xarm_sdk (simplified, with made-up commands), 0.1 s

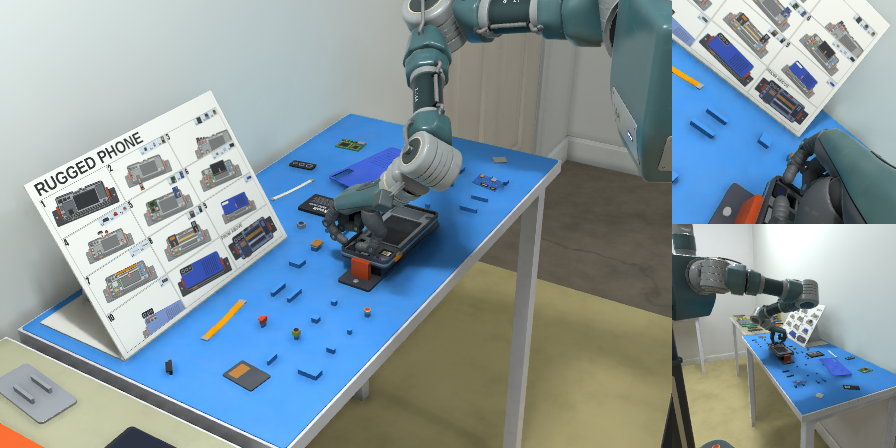R 478 -107 38, 12 -6 -99, 86 -48 13, 7, tips 18 31 106, 18 61 108, 6 45 63, -10 42 56, -22 41 51. Base. Camera 422 1121 799, 6 -86 -50, -100 -5 -3
arm.set_servo_cartesian([478.1, -107.5, 38.5, 172.4, -0.3, 60.8])
arm.set_gripper_position(63)
arm.move_thumb(17.8, 31.0, 106.0)
arm.move_index(18.3, 60.9, 107.6)
arm.move_middle(6.5, 45.2, 62.8)
arm.move_ring(-10.0, 42.3, 56.3)
arm.move_little(-21.6, 41.4, 51.3)
base.move(0.0, 0.0, 0.0)

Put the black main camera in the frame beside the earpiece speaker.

arm.set_servo_cartesian([478.7, -107.0, 45.9, 172.4, -0.3, 60.8])
arm.set_gripper_position(70)
arm.move_thumb(17.8, 30.4, 106.1)
arm.move_index(18.2, 61.9, 107.9)
arm.move_middle(6.5, 45.2, 62.7)
arm.move_ring(-10.4, 41.8, 56.8)
arm.move_little(-21.0, 40.7, 51.6)
